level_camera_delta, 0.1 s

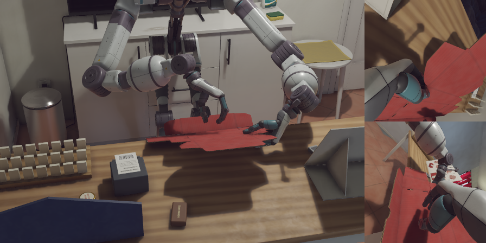R 119 1053 1665, 1 91 -42, 94 -15 -31, 37, tips 21 29 153, 30 86 155, 6 87 154. L 247 1043 1537, -99 14 9, -9 -90 43, 0, tips 22 -50 153, 29 -67 155, 7 -67 154. Base. Camera 1902, 0 54 84, 100 0 0

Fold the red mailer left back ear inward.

R505513487501490508499t500500500i501500500m501500500 L500500500500500500501t505465483i499524488m500511495 B500500500
